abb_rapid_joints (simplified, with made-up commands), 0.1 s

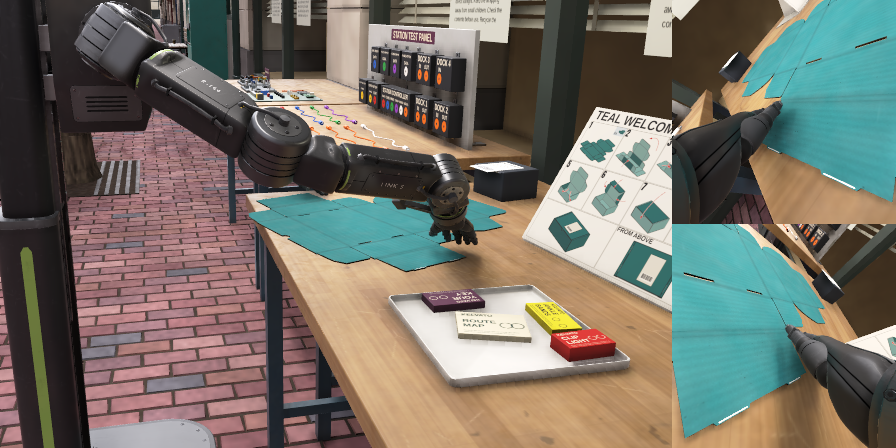R joints 53 35 -55 50 92 -56 -58, 625 -268 801, 0 0 -100, 59 81 0, 25, tips 47 87 62, 22 121 81, 3 128 86, -15 122 82, -33 101 74. L joints 26 69 -59 115 32 -41 44, 443 271 792, 0 0 -100, -96 28 0, 25, tips 47 -87 63, 22 -121 81, 3 -129 86, -15 -122 82, -33 -104 71. Torso joints 730. Base. Camera 119 -1387 1236, 25 92 -29, 97 -26 1
T_ROB_R: MoveAbsJ [53.4,35.3,-55.3,49.6,92.1,-56.3,-58.3], v10, fine, tool0;
T_ROB_R: g_MoveTo 24.9;
T_ROB_R: Set_thumb [46.9,87.3,62.5];
T_ROB_R: Set_index [22.4,121.0,81.2];
T_ROB_R: Set_middle [3.1,128.5,85.8];
T_ROB_R: Set_ring [-15.0,121.6,82.0];
T_ROB_R: Set_little [-33.0,101.1,74.4];
T_ROB_L: MoveAbsJ [26.2,68.6,-59.4,114.9,31.6,-41.3,44.1], v10, fine, tool0;
T_ROB_L: g_MoveTo 25.2;
T_ROB_L: Set_thumb [46.5,-87.2,62.7];
T_ROB_L: Set_index [22.5,-121.0,81.2];
T_ROB_L: Set_middle [3.2,-129.1,85.9];
T_ROB_L: Set_ring [-14.8,-121.8,82.1];
T_ROB_L: Set_little [-33.2,-103.6,71.4];
Set_torso [730.5];
Set_base [0.0,0.0,0.0];

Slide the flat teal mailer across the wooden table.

T_ROB_R: MoveAbsJ [51.8,34.1,-54.8,47.2,92.2,-54.6,-61.0], v100, fine, tool0;
T_ROB_R: Set_thumb [46.9,87.1,63.1];
T_ROB_R: Set_index [22.5,120.4,82.1];
T_ROB_R: Set_middle [3.2,128.5,85.7];
T_ROB_R: Set_ring [-14.9,121.5,81.2];
T_ROB_R: Set_little [-33.0,102.4,72.0];
T_ROB_L: MoveAbsJ [24.9,69.7,-60.9,114.3,31.9,-37.2,41.1], v80, fine, tool0;
T_ROB_L: g_MoveTo 25.3;
T_ROB_L: Set_thumb [46.8,-87.6,63.0];
T_ROB_L: Set_index [22.5,-120.5,82.0];
T_ROB_L: Set_middle [3.2,-129.0,85.9];
T_ROB_L: Set_ring [-14.7,-120.9,81.9];
T_ROB_L: Set_little [-33.0,-102.8,72.0];
Set_base [0.1,-0.2,0.0];
